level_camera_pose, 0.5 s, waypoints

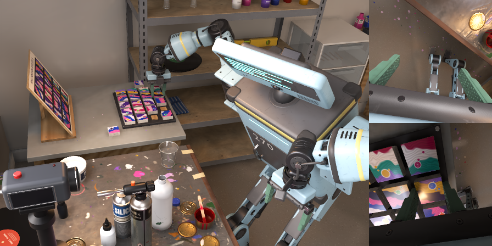R -80 993 1630, -1 100 0, 96 1 29, 45. L 322 813 732, -1 100 1, -61 -2 79, 110. Base. Camera 1026, 3 58 81, 100 -5 0
R480748657499600500596501529045 L580703433499600501439498579110 B500500500

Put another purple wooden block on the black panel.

R480747657499600500596500530060 L580703433500600500439500579110
